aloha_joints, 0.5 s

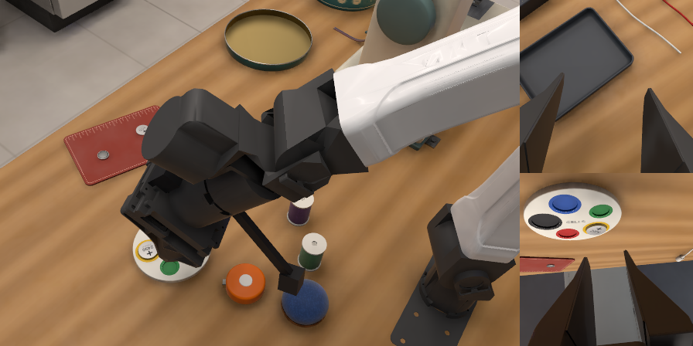R joints 34 -9 133 17 100 13, 349 -129 64, 62 20 -76, -30 95 1, 33. L joints -45 -11 132 53 46 87, 326 353 126, 55 -44 -71, -73 -67 -14, 75. Camera 129 96 596, 29 -54 -79, -83 -55 7
[-0.784, -0.191, 2.299, 0.931, 0.795, 1.516, 1.00, 0.596, -0.165, 2.325, 0.291, 1.752, 0.230, 0.43]

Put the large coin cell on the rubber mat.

[-0.784, -0.191, 2.299, 0.931, 0.795, 1.516, 1.00, 0.575, -0.103, 2.318, 0.235, 1.733, 0.206, 0.43]
